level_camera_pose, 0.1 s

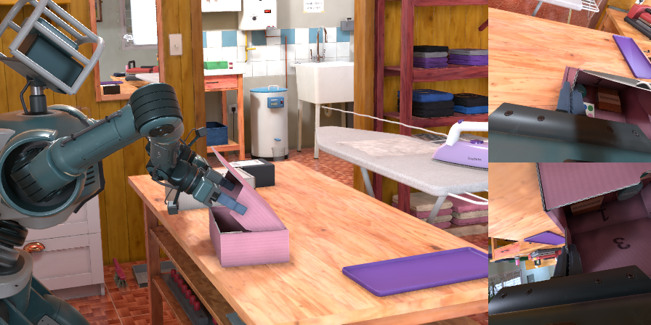R -20 441 1604, 82 56 12, -13 -2 99, 2. L -50 438 1824, 82 55 13, 17 -1 -99, 2. Base. Camera 577, -1 20 98, 100 3 0
R495610651582556512487498599002 L488610706582555513517499401002 B500500500

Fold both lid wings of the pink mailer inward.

R495612651584552512485501599001 L487611706585552512514501401000
